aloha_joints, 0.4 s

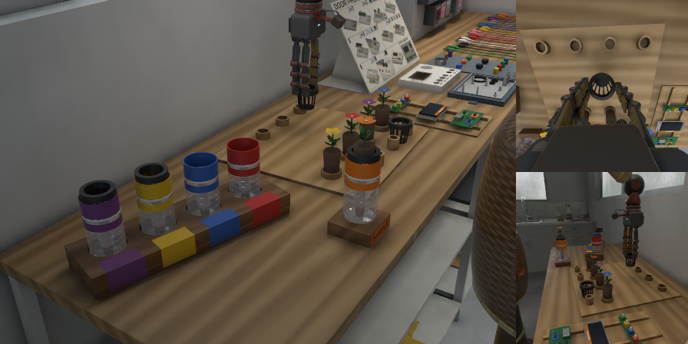R joints -4 36 25 72 0 46 -18, 717 45 147, 1 0 -100, 37 -93 0, 55. Torso joints 295. Base. Camera -303 927 614, 72 -51 -47, -59 -81 -3
[-0.065, 0.630, 0.436, 1.252, 0.000, 0.809, -0.311, 0.41, 0.295, 0.000, 0.000, 0.000]

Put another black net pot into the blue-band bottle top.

[-0.210, 0.525, 0.454, 1.343, 0.004, 0.809, -0.168, 0.37, 0.295, 0.000, 0.000, 0.000]
